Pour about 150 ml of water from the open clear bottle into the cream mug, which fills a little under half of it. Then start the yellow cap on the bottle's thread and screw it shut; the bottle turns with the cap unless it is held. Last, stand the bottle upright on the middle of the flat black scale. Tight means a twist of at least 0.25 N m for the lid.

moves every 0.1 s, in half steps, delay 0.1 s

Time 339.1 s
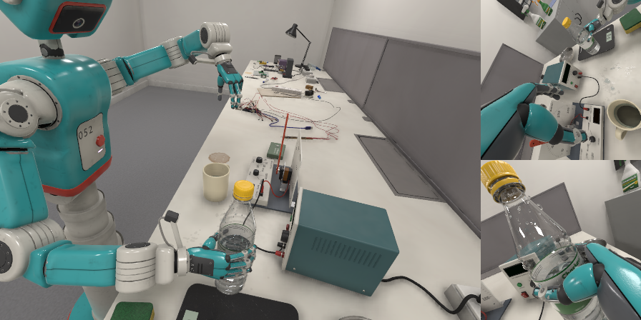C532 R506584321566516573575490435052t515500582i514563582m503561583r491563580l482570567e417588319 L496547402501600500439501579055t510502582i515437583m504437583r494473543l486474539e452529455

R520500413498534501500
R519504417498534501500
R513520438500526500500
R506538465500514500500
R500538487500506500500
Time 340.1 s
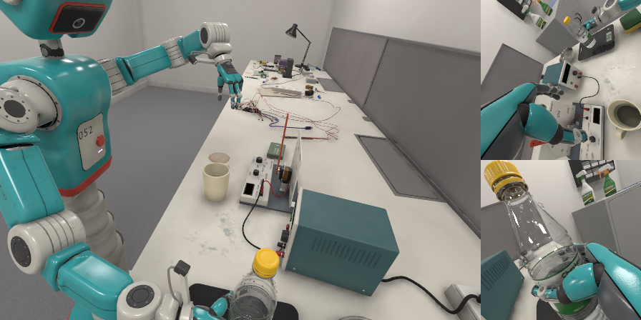C532 R512593299584516552554490416052t516500582i514563582m503561583r491562580l482570567e426585320 L496547402501600500439501579055t510502582i515437583m504437583r494473543l486474539e452529455

hold
hold
R497494503
hold
Rt499539491i500476499m500484498r500494500
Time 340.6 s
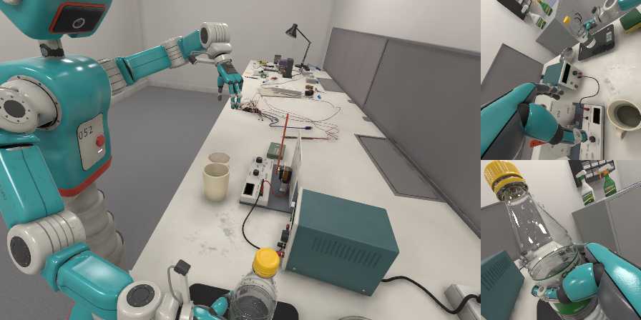C532 R512592299584516552554491416052t516500582i514563582m503561583r491562580l482570567e426585320 L496547402500600500439501579055t510502582i515437583m504437583r494473543l486474539e452529455

hold
R497496503
hold
hold
hold
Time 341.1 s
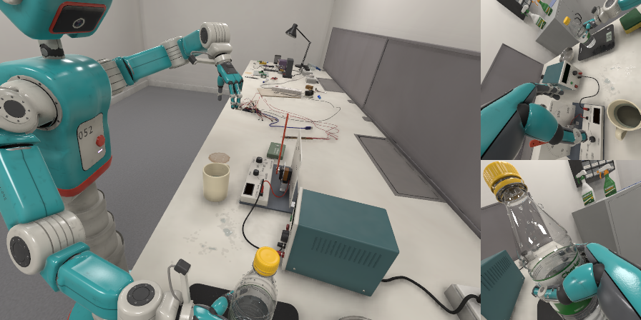C532 R512592299584516552554491416052t515500582i514563582m502561583r491562580l482570567e426585320 L496547402500600500439501579055t510502582i515437583m504437583r494473543l486474539e452529455

hold
hold
hold
hold
hold
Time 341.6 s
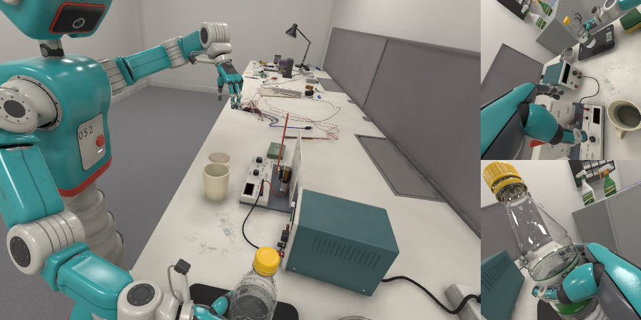C532 R512592299584516552554491416052t515500582i514563582m502561583r491562580l482570567e426585320 L496547402500600500439501579055t510502582i515437583m504437583r494473543l486474539e452529455

hold
hold
hold
R496498501503500497500
R496498501506500492500
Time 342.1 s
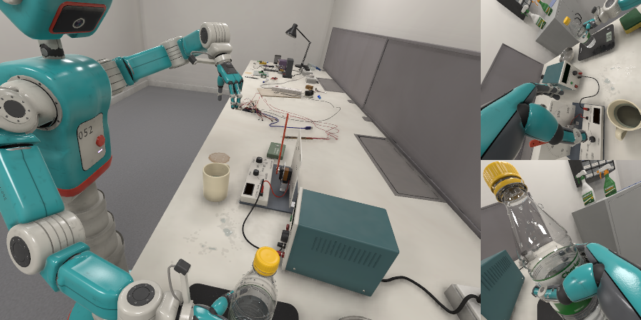C532 R512592299584516552554491416052t515500582i514563582m502561583r491562580l482570567e426585320 L496547402500600500439501579055t510502582i515437583m504437583r494473543l486474539e452529455

R496500501507500488500
R496502501507500488500
R496504501
R497502503501500498500
R496500501
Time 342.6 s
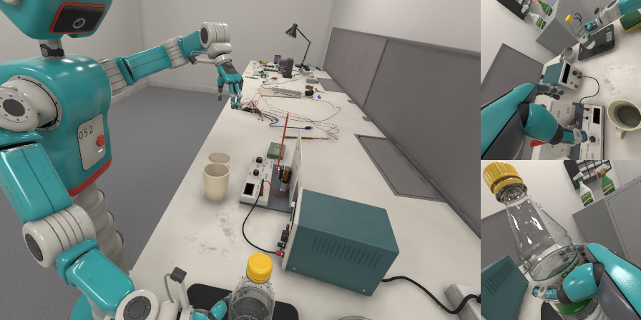C532 R512593299585506553553491416052t515500582i514563582m502561583r491562580l482570567e429585324 L496547402500600500439501579055t510502582i515437583m504437583r494473543l486474539e452529455

R496500501
hold
hold
R494500502t499520499i500488501m501492500r500497500
Rt499500500i499500500m500499500r499500500
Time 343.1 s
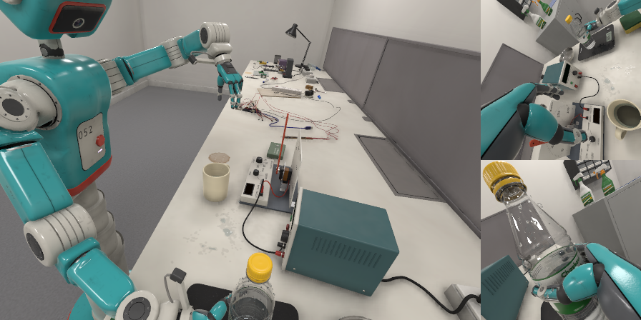C532 R512594299585506553553490416052t516500582i514563582m503561583r491562580l482570567e429585324 L496547402500600500439501579055t510502582i515437583m504437583r494473543l486474539e452529455

R492500502t500498500i500502500m500502500r500502500l500502499
Rt500496500i500503500m499503500r500504500l500504497
R492500500t498491498i500506499m499509498r500509499l500508494
R492498500t495484494i499514493m499518493r500517493l499509491
R489496497t495485493i499514493m500515494r501511495
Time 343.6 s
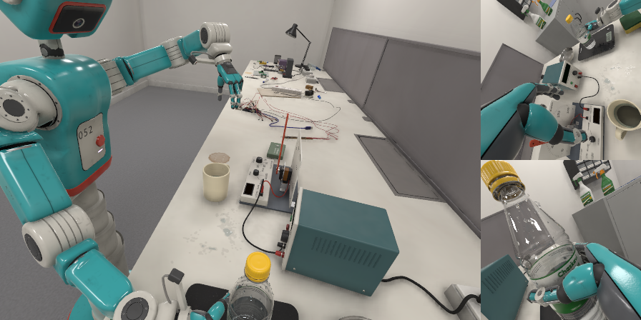C532 R511594299585506553553491416063t516493581i514571581m502569582r491570580l482575563e428586324 L496547402500600500439501579055t510502582i515437583m504437583r494473543l486474539e452529455

R484494494t495492496i500508495m500507496r501506496l499504495
R471492486t497499499i500500499l500500499
R458488479i500497502l501498502
R443486471
R436484467t500501500i500499501l500499501
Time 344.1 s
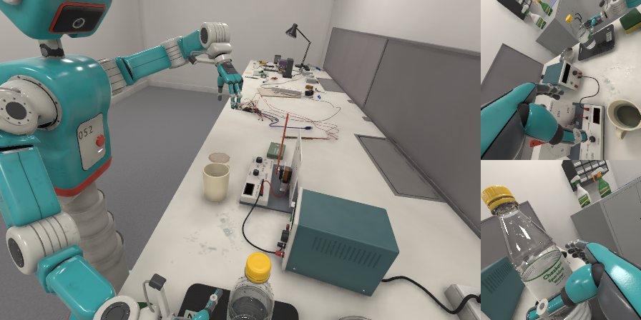C532 R505593295585506553553491416063t510483576i514580576m502579577r492579575l481577561e423588322 L496547402500600500439501579055t510502582i515437583m504437583r494473543l486474539e452529455

R436484467
R443486471i500499500
R458490479
R473492487
hold
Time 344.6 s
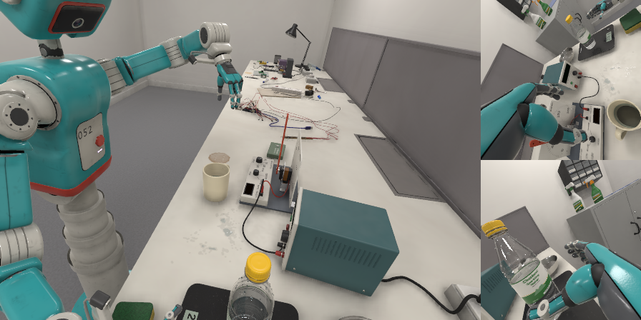C532 R491590287585506553553491416063t510484576i514578577m502579577r492579575l481576562e411589317 L496547402500600500439501579055t510502582i515437583m504437583r494473543l486474539e452529455

hold
hold
hold
hold
R498500501
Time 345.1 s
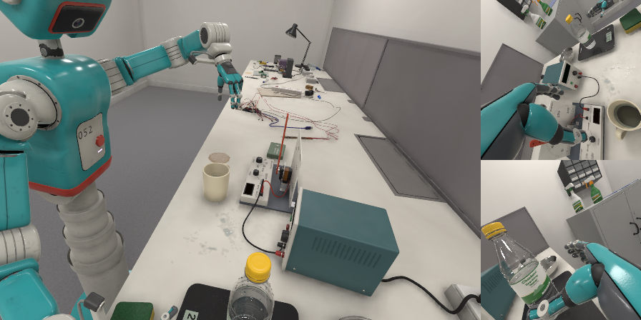C532 R490589287585506553553491416063t510484576i514578577m502579577r492579575l481576562e410589317 L496547402500600500439501579055t510502582i515437583m504437583r494473543l486474539e452529455

hold
hold
hold
hold
hold
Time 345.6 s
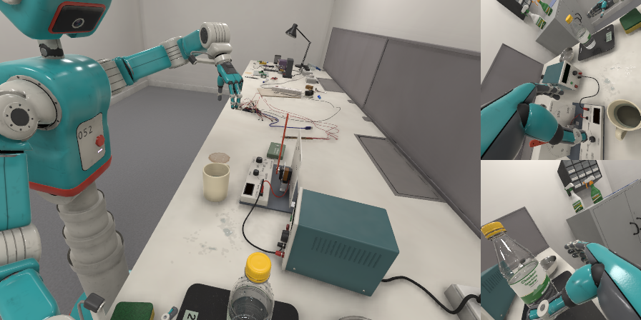C532 R490590287585506553553491416063t510484576i514578577m502579577r492579575l481576562e410589317 L496547402500600500439501579055t510502582i515437583m504437583r494473543l486474539e452529455

hold
hold
hold
hold
hold
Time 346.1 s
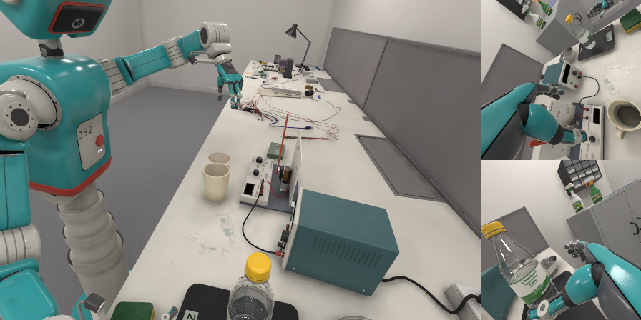C532 R490590287585506553553491416063t510484576i514578577m502579577r492579575l481576562e410589317 L496547402500600500439501579055t510502582i515437583m504437583r494473543l486474539e452529455

hold
hold
hold
hold
hold
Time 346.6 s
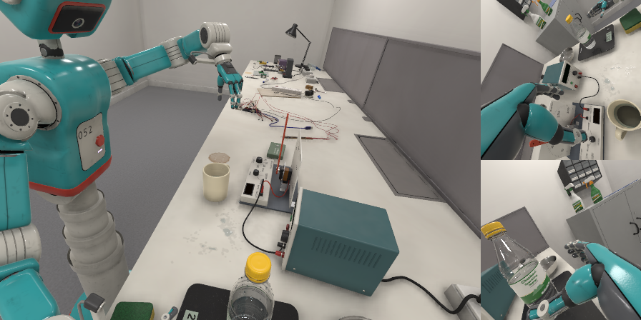C532 R490590287585506553553491416063t510484576i514578577m502579577r492579575l481576562e410589317 L496547402500600500439501579055t510502582i515437583m504437583r494473543l486474539e452529455

done
